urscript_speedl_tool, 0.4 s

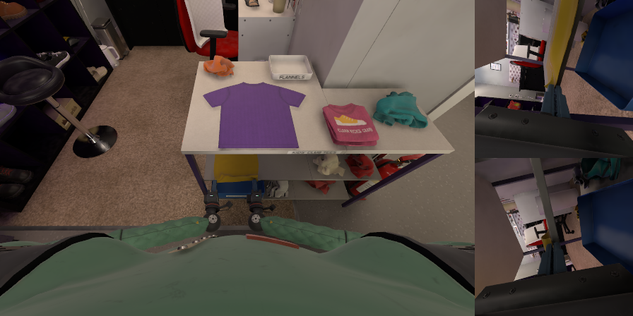R 91 850 377, 0 13 99, 0 99 -13, 2. L -119 851 375, -1 14 99, 0 99 -14, 2. Base. Head 0 58. Camera 1291, 0 85 53, 100 0 0

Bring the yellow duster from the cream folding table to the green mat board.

speedl(in_tool([-0.001, -0.004, -0.009, 0.00, 0.00, 0.00]), a=5) # right
rq_move(243) # right
speedl(in_tool([0.000, -0.004, -0.010, 0.00, 0.00, 0.00]), a=5) # left
rq_move(243) # left
set_base([0.000, 0.000, 0.000])
set_head([0.00, 0.00])
